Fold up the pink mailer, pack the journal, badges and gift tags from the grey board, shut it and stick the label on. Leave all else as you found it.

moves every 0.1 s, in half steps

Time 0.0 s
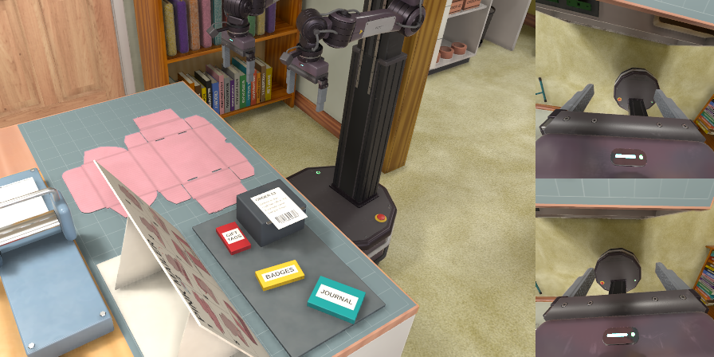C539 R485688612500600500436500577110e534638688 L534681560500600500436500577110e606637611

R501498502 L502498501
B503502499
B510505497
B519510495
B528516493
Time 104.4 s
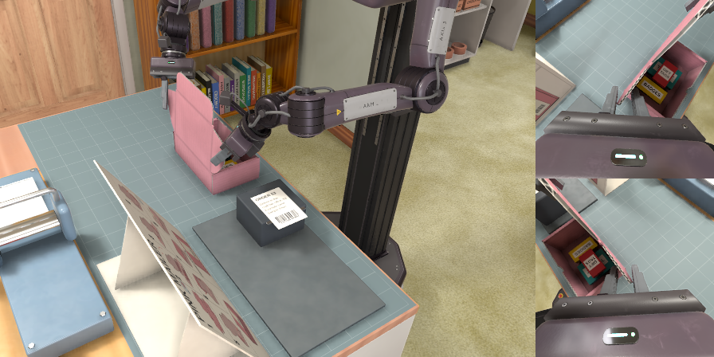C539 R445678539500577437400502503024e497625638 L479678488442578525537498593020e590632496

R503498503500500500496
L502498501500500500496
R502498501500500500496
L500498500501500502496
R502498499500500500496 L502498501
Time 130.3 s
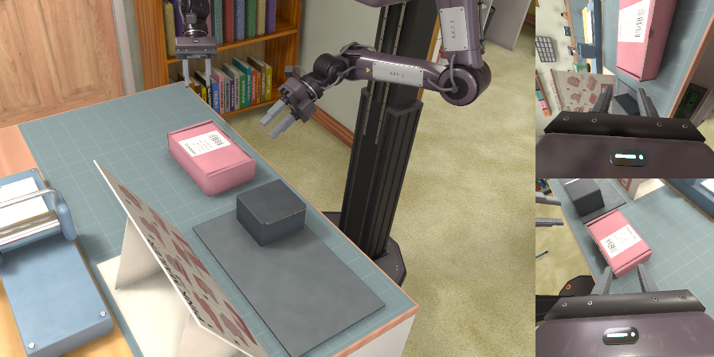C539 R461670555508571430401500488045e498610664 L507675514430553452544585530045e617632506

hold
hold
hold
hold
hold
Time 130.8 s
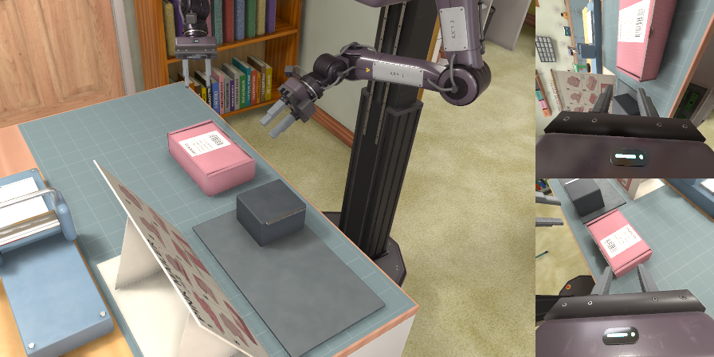C539 R461670555508571430401500488045e498610664 L507675514430553452544585530045e617632506

done
